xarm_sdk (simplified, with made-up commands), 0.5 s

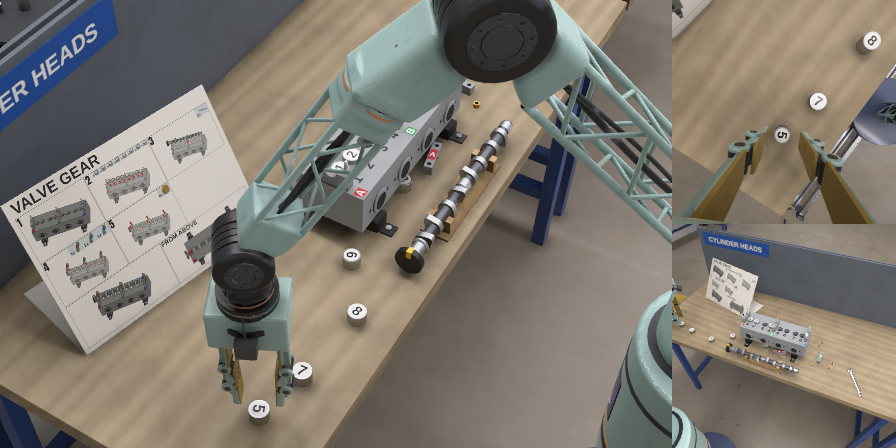R 618 415 80, 0 -1 -100, -89 -45 1, 55. Camera 59 1106 1438, 35 -58 -74, -86 -51 0
arm.set_servo_cartesian([617.5, 414.7, 80.2, 179.7, -0.8, -63.2])
arm.set_gripper_position(267)

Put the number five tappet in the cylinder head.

arm.set_servo_cartesian([615.7, 424.0, 61.8, 180.0, -0.1, -66.0])
